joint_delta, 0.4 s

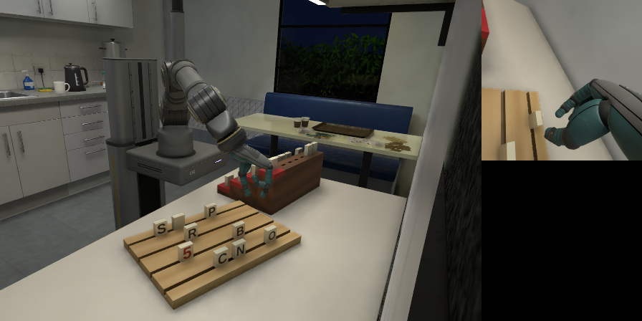R joints 45 51 10 53 28 63 -74, 559 -282 990, 0 1 -100, 91 42 0, 10, tips 12 24 104, 13 56 105, 6 36 62. Torso joints 550. Base. Camera 848 -833 1274, -49 81 -32, 85 52 4

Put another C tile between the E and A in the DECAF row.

R488547390511508288750501t500500500i500500500m500500500 B500500500
